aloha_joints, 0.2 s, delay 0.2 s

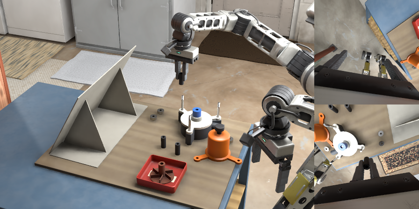R joints 128 65 -114 88 -75 101 -20, 436 -399 199, 0 0 -100, 66 -75 0, 16. L joints 128 44 -108 96 117 -97 49, 434 213 233, 0 0 -100, 0 -100 0, 110. Torso joints 350. Base. Camera 949 946 963, -25 -81 -52, -95 30 -1
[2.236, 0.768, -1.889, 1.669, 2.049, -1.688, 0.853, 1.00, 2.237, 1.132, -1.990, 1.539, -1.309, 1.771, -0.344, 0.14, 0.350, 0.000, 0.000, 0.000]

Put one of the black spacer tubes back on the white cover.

[2.237, 0.768, -1.888, 1.668, 2.050, -1.689, 0.853, 1.00, 2.229, 1.111, -2.046, 1.606, -1.288, 1.683, -0.046, 0.00, 0.349, 0.000, 0.000, 0.000]
